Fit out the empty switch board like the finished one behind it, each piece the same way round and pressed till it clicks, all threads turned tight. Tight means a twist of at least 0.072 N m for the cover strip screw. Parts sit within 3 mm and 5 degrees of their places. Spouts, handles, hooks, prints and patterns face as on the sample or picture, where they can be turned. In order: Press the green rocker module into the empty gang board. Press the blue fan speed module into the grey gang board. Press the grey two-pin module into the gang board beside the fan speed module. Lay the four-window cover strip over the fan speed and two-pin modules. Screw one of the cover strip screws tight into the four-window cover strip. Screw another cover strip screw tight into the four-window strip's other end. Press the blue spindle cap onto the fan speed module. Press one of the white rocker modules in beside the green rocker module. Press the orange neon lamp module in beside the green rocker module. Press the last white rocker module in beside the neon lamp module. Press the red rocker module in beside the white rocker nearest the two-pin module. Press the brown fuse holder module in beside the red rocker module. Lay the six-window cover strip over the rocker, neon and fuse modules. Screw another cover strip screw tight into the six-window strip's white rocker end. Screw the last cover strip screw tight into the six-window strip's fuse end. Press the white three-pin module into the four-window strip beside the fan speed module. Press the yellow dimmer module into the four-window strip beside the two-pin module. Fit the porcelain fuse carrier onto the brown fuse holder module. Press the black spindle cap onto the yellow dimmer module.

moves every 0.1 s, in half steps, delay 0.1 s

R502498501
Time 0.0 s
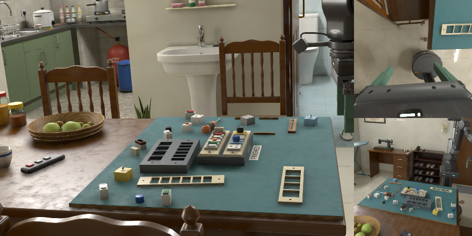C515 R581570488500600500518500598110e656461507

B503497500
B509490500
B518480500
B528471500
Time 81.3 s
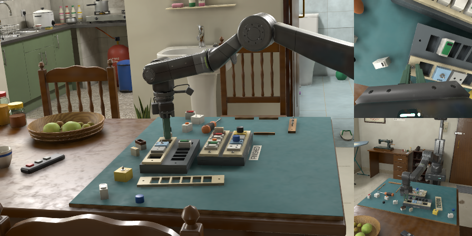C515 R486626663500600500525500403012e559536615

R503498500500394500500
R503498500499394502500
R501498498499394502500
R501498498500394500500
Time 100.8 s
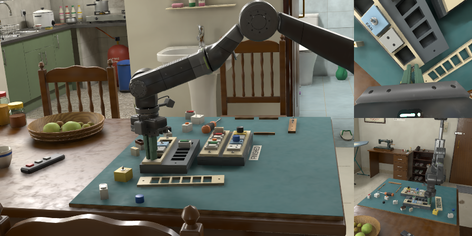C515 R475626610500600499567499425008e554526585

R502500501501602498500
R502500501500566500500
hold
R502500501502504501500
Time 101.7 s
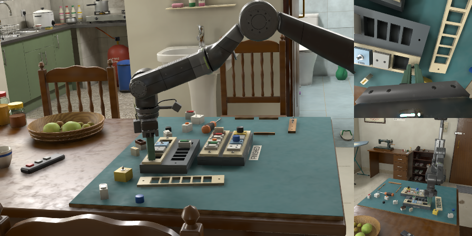C515 R475626611500600499512499401008e554526585

hold
R502498501
hold
R501498498500492500500
R501498498500454500500
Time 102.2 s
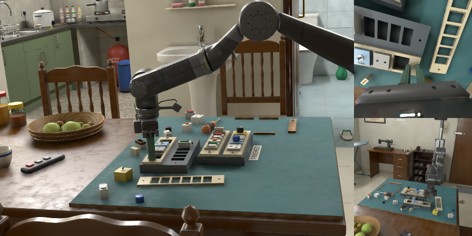C515 R475626611500600500513500401013e554526585

R501498498500412500500
R503498500500392500500
R503498500500388500500
R502498501500388500500
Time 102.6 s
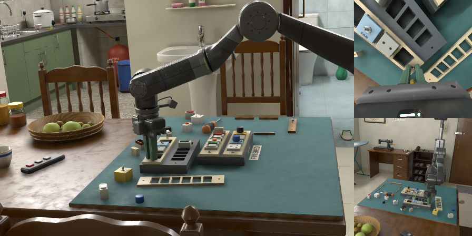C515 R475626611501600500570500428013e554526585

R502498501500390500500
R503500500500390500500
R503498500499388502500
R501498498499388502500
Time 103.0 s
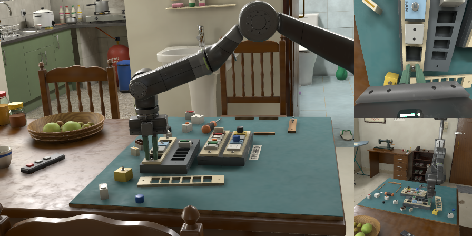C515 R475626611501600500600499503013e554526585

R502498501500390500500
R501498498500390500500
R501498498500388500500
R503498500500388500500
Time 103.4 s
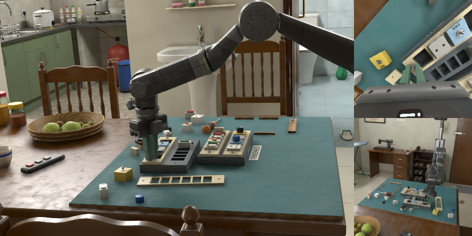C515 R475626611500600500566500575013e554526585

R502498501500388500500
R502498501500388500500
R503498500500390500500
R503500500500390500500
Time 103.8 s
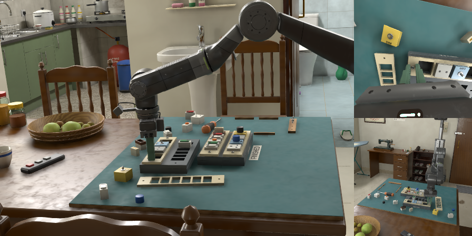C515 R475626611500600500489500599013e554526585

R501498498499388502500
R501498498499388502500
R502498501500390500500
R502498501502390501500
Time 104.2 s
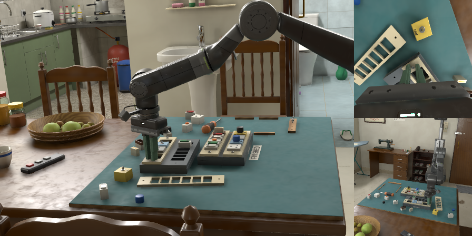C515 R475626611500600500419500559013e554525585

R501498498502388501500
R501498498500388500500
R501498498500388500500
R502498501500388500500
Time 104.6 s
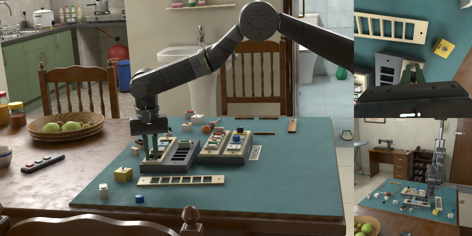C515 R475626611500600500402500480013e554526585

R503498500500390500500
R503498500499390502500
R503498500499396502500
R502498501500434500500
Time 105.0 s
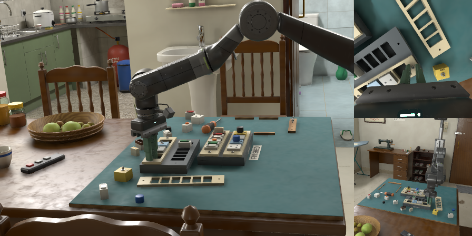C515 R475626611500600500448500415013e554525585

R500498500500476500500
hold
R503498500
R503498500500500500487
R503498500
